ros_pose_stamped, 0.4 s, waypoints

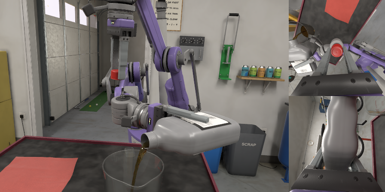R 372 565 185, -18 98 -1, 2 -1 -100, 57. L 438 332 296, -1 -8 -100, -17 -98 8, 39. Camera 768 816 371, -65 -73 -23, -75 65 4
right_pose: {position: {x: 0.3723, y: 0.5652, z: 0.1851}, orientation: {x: -0.708, y: -0.070, z: 0.060, w: 0.701}}
right_gripper: {position: 0.0571}
left_pose: {position: {x: 0.4383, y: 0.3324, z: 0.2957}, orientation: {x: 0.996, y: -0.086, z: -0.003, w: 0.038}}
left_gripper: {position: 0.0386}

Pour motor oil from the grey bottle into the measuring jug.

right_pose: {position: {x: 0.3720, y: 0.5646, z: 0.1865}, orientation: {x: -0.707, y: -0.071, z: 0.060, w: 0.701}}
right_gripper: {position: 0.0471}
left_pose: {position: {x: 0.4380, y: 0.3319, z: 0.2960}, orientation: {x: 0.996, y: -0.086, z: -0.003, w: 0.038}}
left_gripper: {position: 0.0003}
